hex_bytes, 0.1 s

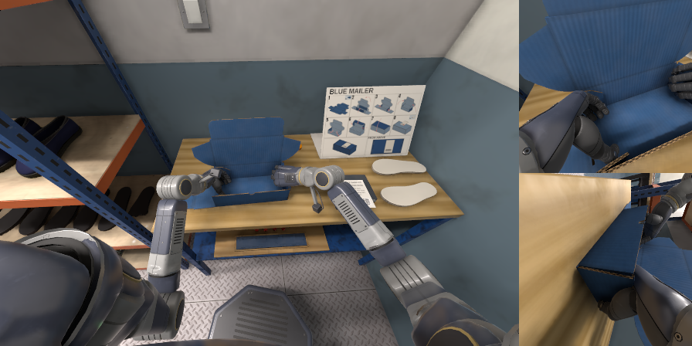R 94 568 449, 1 71 70, -100 7 -6, 6, tips 13 36 124, 21 57 124, 4 56 125, -13 56 121, -28 56 110. L -123 556 395, 47 88 5, 11 0 -99, 57, tips 13 -5 122, 21 -77 126, 5 -76 125, -13 -78 121, -27 -80 109. Base. Camera 590, 0 77 64, 100 0 0

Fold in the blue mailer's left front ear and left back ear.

8017FB7FE800800800FFF8008008008008008008008008008008008008008008007217EF77C80080080057381F7F68068008008008017F2808800800800800800800800800800
